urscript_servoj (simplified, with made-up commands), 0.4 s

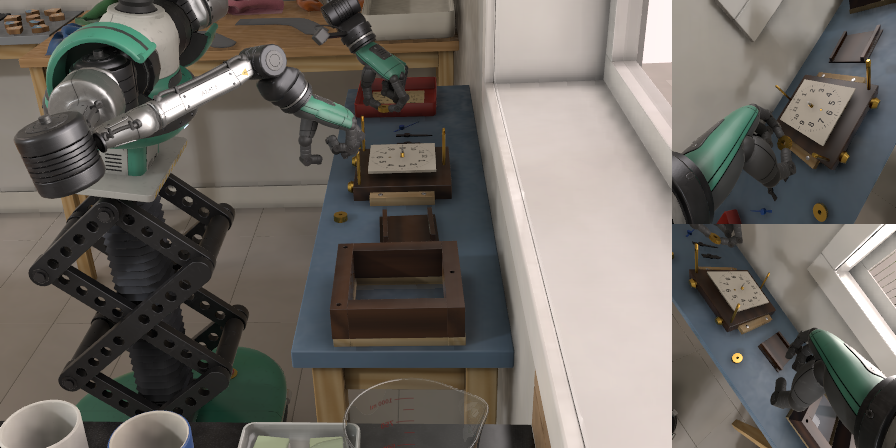R joints 98 88 -78 135 83 -64 25, 423 -236 992, 0 0 -100, 91 42 0, 20, tips 16 23 106, 17 71 108, 6 44 74, -10 40 66, -21 39 60. L joints 119 52 -109 118 75 -53 44, 502 92 957, 0 1 -100, -87 50 1, 9, tips 18 -30 106, 18 -63 107, 6 -45 62, -10 -43 56, -22 -42 51. Torso joints 218. Base. Camera 562 -1502 1552, -10 88 -47, 99 8 -7
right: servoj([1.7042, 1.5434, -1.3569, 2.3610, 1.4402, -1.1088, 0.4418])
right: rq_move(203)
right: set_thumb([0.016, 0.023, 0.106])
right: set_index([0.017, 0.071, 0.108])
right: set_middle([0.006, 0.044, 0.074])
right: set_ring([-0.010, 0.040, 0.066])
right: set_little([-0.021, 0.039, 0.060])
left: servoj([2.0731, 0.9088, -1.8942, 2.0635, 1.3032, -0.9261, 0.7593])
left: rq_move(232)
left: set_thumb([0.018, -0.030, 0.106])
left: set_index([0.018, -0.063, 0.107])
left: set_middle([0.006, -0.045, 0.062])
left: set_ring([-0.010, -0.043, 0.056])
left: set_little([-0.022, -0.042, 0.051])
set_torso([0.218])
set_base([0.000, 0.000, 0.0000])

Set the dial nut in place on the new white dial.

right: servoj([1.7056, 1.5435, -1.3554, 2.3617, 1.4424, -1.1098, 0.4421])
right: rq_move(202)
right: set_index([0.016, 0.072, 0.108])
right: set_middle([0.007, 0.044, 0.074])
right: set_little([-0.020, 0.039, 0.060])
left: servoj([2.0091, 0.5818, -1.9062, 1.8760, 1.1583, -0.9607, 1.0991])
left: rq_move(255)
left: set_thumb([0.018, -0.034, 0.104])
left: set_index([0.019, -0.056, 0.104])
left: set_little([-0.022, -0.041, 0.051])
set_base([0.000, 0.000, -0.0005])
